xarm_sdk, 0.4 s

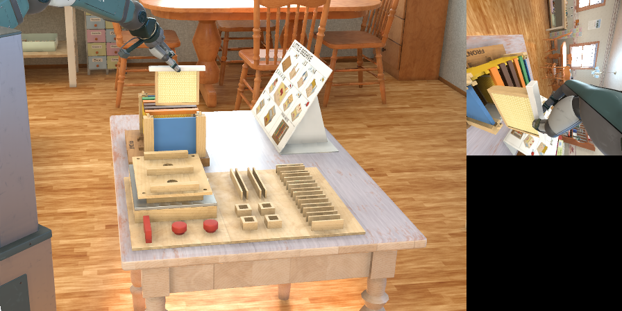R 127 -825 296, -45 -48 -76, 73 -68 0, 7, tips 16 31 124, 16 62 125, 7 45 63. Base. Camera -1166 646 804, 55 -75 -37, -80 -60 2
arm.set_servo_cartesian([127.3, -824.6, 295.6, 179.8, 40.9, 46.7])
arm.set_gripper_position(60)
arm.move_thumb(15.8, 31.5, 124.1)
arm.move_index(16.1, 61.5, 125.3)
arm.move_middle(6.9, 45.1, 62.5)
base.move(0.0, 0.0, 0.0)

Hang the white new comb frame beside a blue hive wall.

arm.set_servo_cartesian([137.4, -826.1, 288.6, 178.8, 40.8, 46.1])
arm.set_gripper_position(0)
arm.move_thumb(17.1, 42.5, 121.0)
arm.move_index(17.5, 50.9, 122.2)
arm.move_middle(6.9, 45.1, 62.4)
base.move(-0.5, 0.0, 0.0)
